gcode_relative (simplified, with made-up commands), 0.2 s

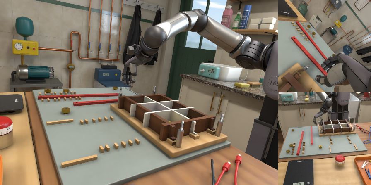R 560 -334 111, 4 1 -100, 2 -100 0, 26, tips 12 21 104, 17 59 105, 4 59 106, -10 59 102. Base. Camera 917 269 261, -54 -80 -25, -84 53 12

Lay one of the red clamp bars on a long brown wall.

G91 G1 X9.8 Y-40.6 Z-12.1 A0.2 B1.6 C-0.3 S26.2
